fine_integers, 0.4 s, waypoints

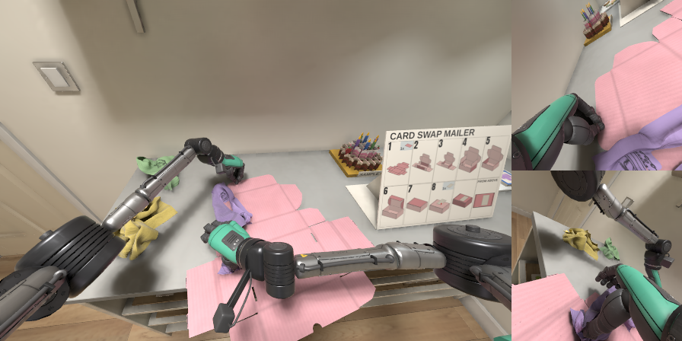R 354 60 35, 23 21 -95, 68 67 32, 80, tips 14 -2 124, 21 93 125, 4 93 126, -12 94 122, -27 95 107. L 631 14 15, 1 -1 -100, -50 87 -1, 0, tips 13 -50 121, 21 -47 123, 4 -49 123, -13 -51 122, -28 -53 109. Base. Head -6 33. Camera 146 -9 490, 75 -8 -66, -10 -99 1
35372,6019,3476,11511,27438,4397,8040,1419,-214,12359,2076,9308,12522,379,9344,12553,-1241,9385,12188,-2744,9488,10706,63110,1371,1531,-8127,30264,-159,0,1297,-4957,12136,2115,-4664,12330,373,-4874,12348,-1288,-5126,12202,-2799,-5337,10880,0,0,0,-1017,5789

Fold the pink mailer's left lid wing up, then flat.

35494,5891,6945,11589,27476,4373,8289,1682,-364,12397,2095,9362,12546,403,9377,12497,-1236,9407,12186,-2737,9480,10703,63176,1708,-100,-8150,30306,61,0,2050,-8112,10028,1923,-2970,11385,498,-3952,11875,-1289,-5169,12203,-2786,-5408,10880,1,1,3,-993,5791
